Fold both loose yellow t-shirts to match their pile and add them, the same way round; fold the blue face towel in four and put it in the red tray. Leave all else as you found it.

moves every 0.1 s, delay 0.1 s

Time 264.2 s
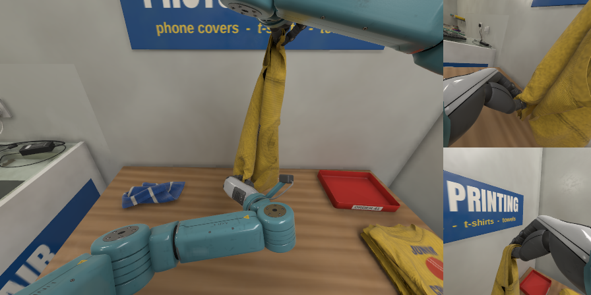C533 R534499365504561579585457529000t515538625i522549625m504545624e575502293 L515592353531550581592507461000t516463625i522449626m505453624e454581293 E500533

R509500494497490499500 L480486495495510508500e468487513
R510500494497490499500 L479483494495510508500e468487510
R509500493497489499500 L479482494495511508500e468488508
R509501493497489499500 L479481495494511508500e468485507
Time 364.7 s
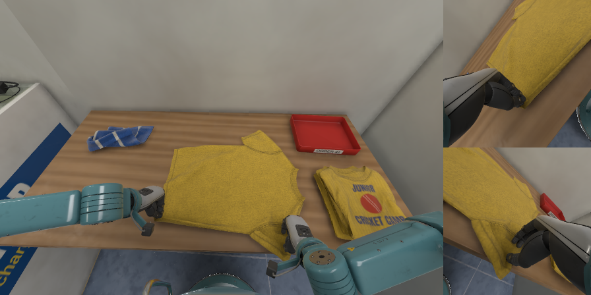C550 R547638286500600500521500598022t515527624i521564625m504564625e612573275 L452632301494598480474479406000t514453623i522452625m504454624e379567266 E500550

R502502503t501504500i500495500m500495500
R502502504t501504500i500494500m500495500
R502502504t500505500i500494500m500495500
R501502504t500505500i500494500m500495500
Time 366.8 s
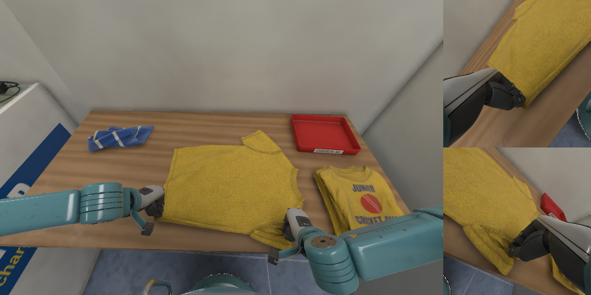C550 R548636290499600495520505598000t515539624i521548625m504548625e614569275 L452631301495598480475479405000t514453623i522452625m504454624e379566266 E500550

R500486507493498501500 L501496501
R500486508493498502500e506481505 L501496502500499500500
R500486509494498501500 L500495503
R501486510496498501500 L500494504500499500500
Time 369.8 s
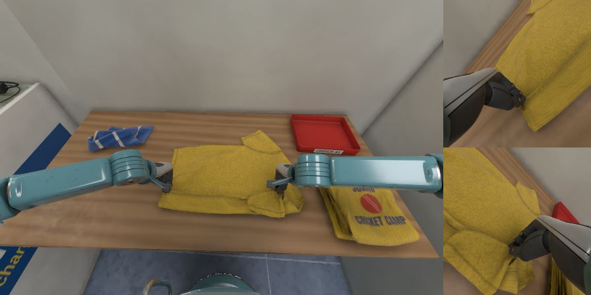C550 R548634323499598479508521598000t515540624i521548625m504548625e612557284 L454635324496598480482480404000t514453623i522452625m504454624e387569276 E500550

R500496512502499500500 L501498501502500500500
R500498512503499500500 L501499501503500499500
R500500511504500500500 L501501501504500499500
R499502510505500500500 L501502501504500499500
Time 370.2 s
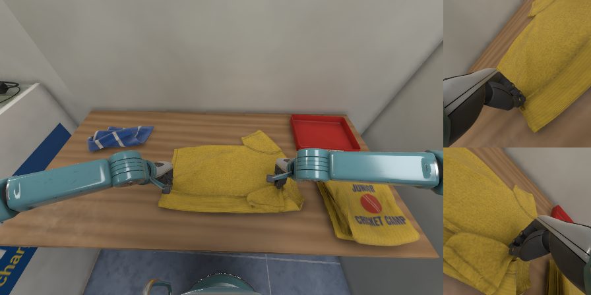C550 R548633327499598483507517598000t515540624i521548625m504548625e612557285 L455635324497599483482483403000t514453623i522452625m504454624e387569276 E500550

R499504509505500500500 L502503501505500499500
R499505508504500500500 L501504501505500499500
R500504505503500499500
hold
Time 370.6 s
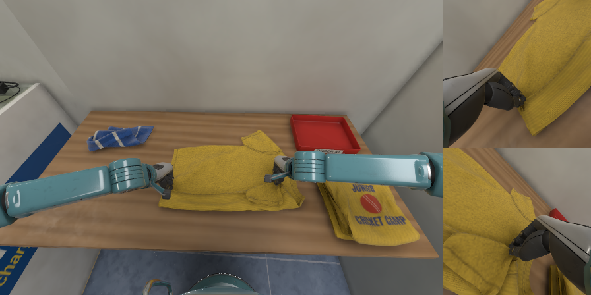C550 R548635331499599489507511599000t515540624i521548625m504548625e611559285 L455636325498599490482490402000t514453623i522452625m504454624e386571274 E500550

L501500500
hold
Ri497477487
R500500501t503525488i498487494m501496496 L500500501t504479489i497514493m500502497
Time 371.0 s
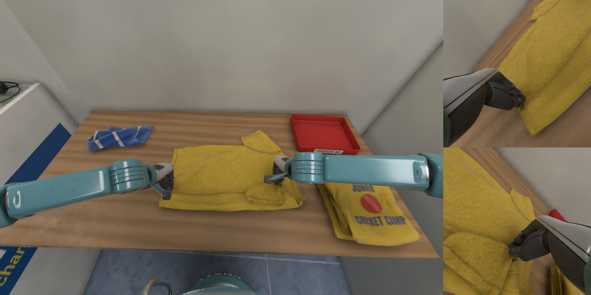C550 R548635331500599490507510599000t515540624i521548625m504548625e611559285 L455636325498599490482490402000t514453623i522452625m504454624e386571274 E500550

R500500503t501504497i500505499m500511500 L500500503t502502498i500496499m500492499
R500500504t500485500i501520501m500518500 L500500504t502519501i499480500m499480502
R500500504t500481501i499518500m500521501 L501500504t501522502i498480500m499477502
R500500503t501480502i498520500 L501500503t500522503m500483502
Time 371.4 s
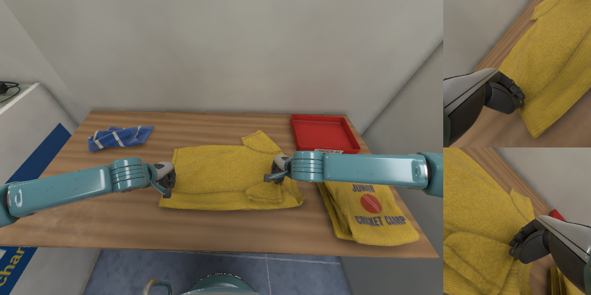C550 R548635332500599490507510599018t515530624i522563625m504565625e610559286 L455636326498599490482490402014t515466624i522436625m503437625e387571274 E500550

R500500503t500491500i499509500m500507500 L500500503i499493500m501492500
R501500503t500498500i499504500 L500500503
R501500504i500499500 L500500504t500502500
R500500504e499496503 L501500504
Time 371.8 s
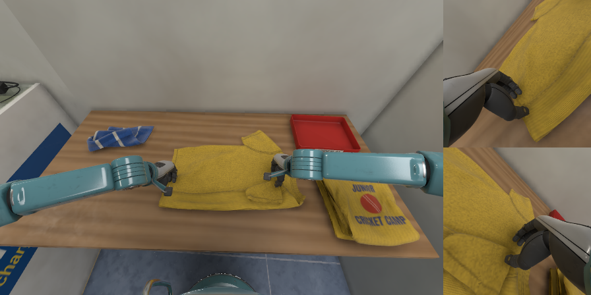C550 R549635334500599490507510599034t515522624i521572625m504571625e610559286 L456636328498599490482490402033t515477625i521430625m504429625e388571275 E500550

R500500503 L501500503
R500500503 L501500503
R501500503 L500500503
L500500502
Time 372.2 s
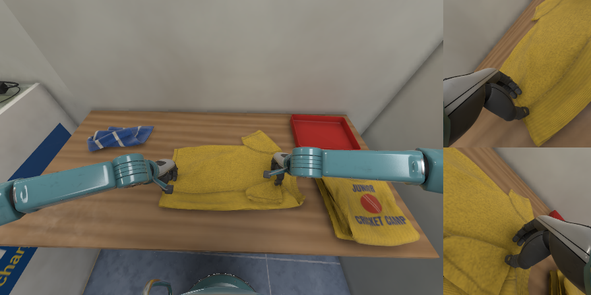C550 R549635335500599490507510599034t515522624i521571625m504571625e609558287 L456636329498599490482490402033t515477625i521430625m504429625e388571276 E500550

hold
hold
R499489500503500500500 L500491501503499500500
R499479500506500500500 L500482501506498499500
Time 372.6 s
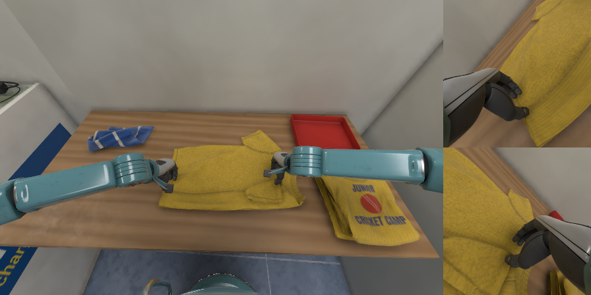C550 R549635335500599490507510599034t515522624i521571625m504571625e609557287 L456636329498599490482490402033t515477625i521430625m504429625e388571276 E500550

R499474500508499500500 L499478500508498499500
R498477499509499500500 L499481499509498499500
R497486496512499499500 L499489498512498498500e493499491
R496496492514498499500 L500497496514498498500
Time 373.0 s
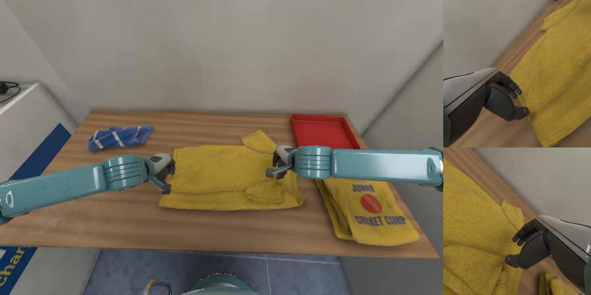C550 R548625335500600505506495600034t515522624i521571625m504571625e613556284 L456627330500600505486505401033t515477625i521429625m504429625e385570273 E500550

R495500484515498499500 L500500493515498498500
R494501476516498499500e503514491 L501501490515497498500
R493502469516498500500 L501502488515498498500
R493501467515498500500 L501502487515498499500
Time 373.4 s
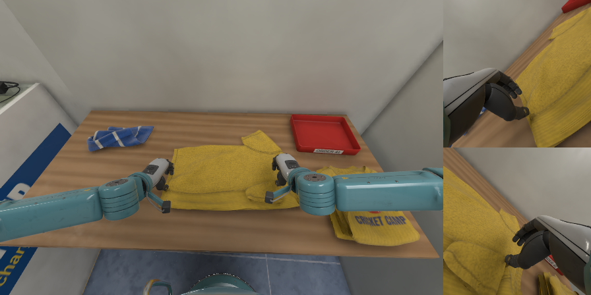C550 R545625327501596528502472596034t515522624i521571625m504571625e614562280 L456627327503596527490527404033t515477625i521429625m504429625e383574266 E500550

R493501467513498500500 L501502487513498499500
R494501470511498500500 L502502488511499499500
R496501481e496510497 L501501493507500499500
R498500494502500500500
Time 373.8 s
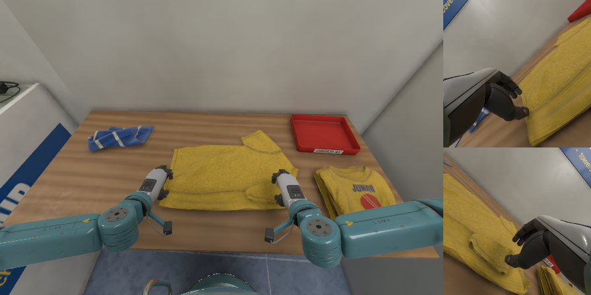C550 R543625316500591542500458591034t515522624i521571625m504571625e613569277 L456628323504591542492542410033t515477625i521429625m504429625e383578260 E500550

hold
hold
R500506499 L499501500
R499512498 L498503500
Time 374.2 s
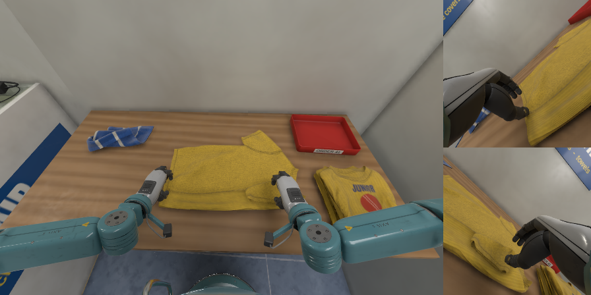C550 R543625316500591542501458591034t515522624i521571625m504571625e612570277 L456628323504591542492542410033t515477625i521429625m504429625e383578260 E500550

R499514498 L497505500
R499513499 L497506500
R499512499 L497506500
R499510500 L497507500
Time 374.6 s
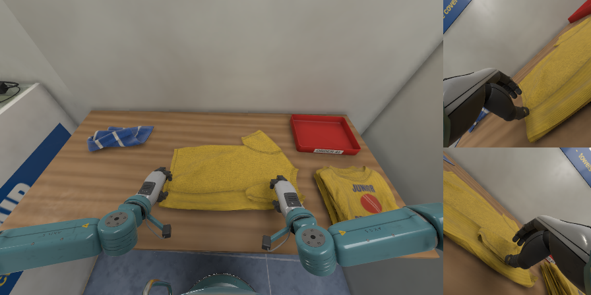C550 R542631315500591542500458591034t515522624i521571625m504571625e611573276 L455630323504591542492542410033t515477625i521429625m504429625e383578259 E500550

R500508505 L497508502
R500506509 L497509505
R500504513 L498507507
R500501515e497495507 L498504508
